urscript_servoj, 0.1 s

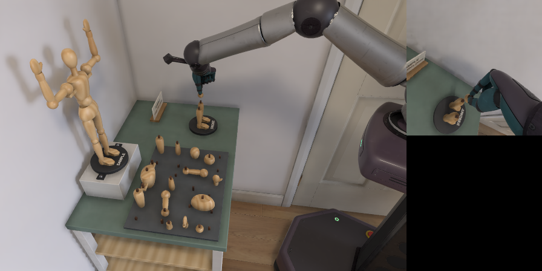R joints -19 63 -16 56 -29 57 95, 726 15 165, 1 -3 -100, 37 -93 3, 0, tips 15 38 125, 16 55 126, 6 44 67, -10 41 60, -21 40 54. Torso joints 680. Camera 218 763 745, 41 -62 -67, -84 -55 -1
servoj([-0.3238, 1.1031, -0.2764, 0.9849, -0.5011, 1.0020, 1.6610])
rq_move(255)
set_thumb([0.015, 0.038, 0.125])
set_index([0.016, 0.055, 0.126])
set_middle([0.006, 0.044, 0.067])
set_ring([-0.010, 0.041, 0.060])
set_little([-0.021, 0.040, 0.054])
set_torso([0.680])

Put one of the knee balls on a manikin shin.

servoj([-0.3253, 1.1240, -0.2790, 0.9825, -0.5009, 0.9879, 1.6736])
rq_move(253)
set_thumb([0.016, 0.045, 0.123])
set_index([0.017, 0.047, 0.124])
set_ring([-0.010, 0.040, 0.060])
set_little([-0.021, 0.040, 0.055])
